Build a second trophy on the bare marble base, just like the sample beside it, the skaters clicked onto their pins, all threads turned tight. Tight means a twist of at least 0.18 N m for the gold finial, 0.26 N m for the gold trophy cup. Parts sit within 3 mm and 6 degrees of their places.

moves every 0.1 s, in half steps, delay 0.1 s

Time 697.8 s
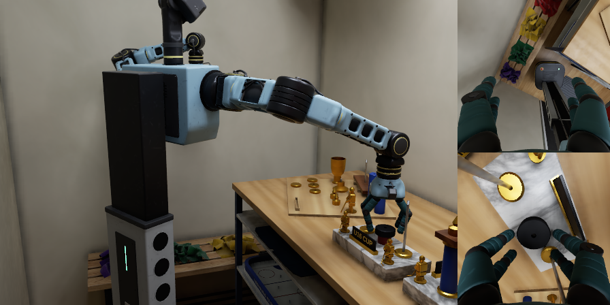C514 R601617515500600500402500520058t519463631i519537631m481536631r481463631e532532494 L465552692500600500573500432112t519566631i519434631m481434631r481566631e392519699

R498406498
R498386498
R498378502
R501380516500498500500
R507386533500496500500t500506500i500494500m500494500r500506500e509496504
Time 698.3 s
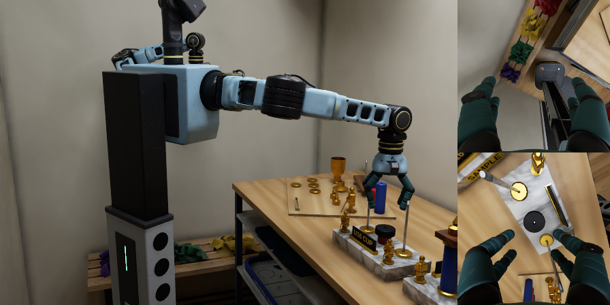C514 R601597515501600500402501520058t519463631i519537631m481536631r481463631e528530493 L465552692500600500573500432112t519566631i519434631m481434631r481566631e393519699

R515412564500490502500t500512500i500488500m500488500r500512500
R525440593500486502500t500512500i500488500r500512500
R535468623500480502500i500492500m500493500
R542486645500478500500t500506499i500490498m500491499r500510498
R545500658502476500500t500503500i500496500m500496500r500505500
